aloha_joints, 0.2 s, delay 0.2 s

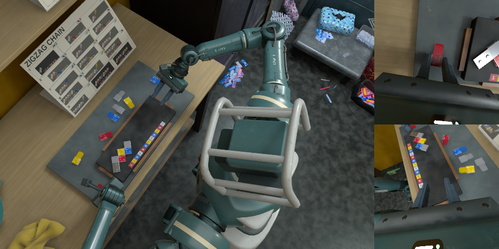R joints 83 67 -96 114 -63 41 -50, 433 -148 116, 15 73 -67, 98 -19 1, 35. L joints 98 63 -124 130 -128 60 75, 399 241 31, 37 -3 -93, -8 -100 0, 25. Torso joints 357. Base. Camera 92 279 1229, 16 -34 -93, -83 -56 6
[1.710, 1.100, -2.158, 2.275, -2.236, 1.047, 1.305, 0.23, 1.441, 1.161, -1.671, 1.984, -1.101, 0.724, -0.864, 0.32, 0.357, 0.000, 0.000, 0.000]

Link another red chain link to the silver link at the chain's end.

[1.711, 1.100, -2.158, 2.275, -2.236, 1.048, 1.306, 0.21, 1.456, 1.218, -1.675, 2.025, -1.138, 0.701, -0.794, 0.32, 0.357, 0.000, 0.000, 0.000]
